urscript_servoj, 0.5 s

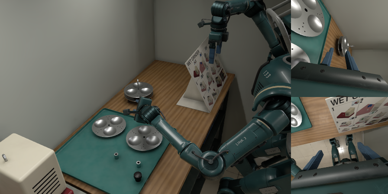R joints 136 17 -96 91 -46 97 -105, 352 -16 326, 0 0 -100, 0 -100 0, 110. L joints 49 51 -41 87 -89 39 35, 639 237 120, 70 -61 -38, -3 -56 83, 38. Torso joints 253. Base. Camera 113 1049 809, 42 -72 -55, -88 -48 -5
servoj([2.3787, 0.2915, -1.6798, 1.5944, -0.7947, 1.6847, -1.8355]) # right
rq_move(0) # right
servoj([0.8499, 0.8822, -0.7103, 1.5244, -1.5553, 0.6857, 0.6103]) # left
rq_move(168) # left
set_torso([0.253])
set_base([0.000, 0.000, 0.0000])

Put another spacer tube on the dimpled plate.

servoj([0.8649, 1.0691, -0.7131, 1.5812, -1.6295, 0.7729, 0.4383]) # left
set_base([0.000, 0.000, -0.0001])
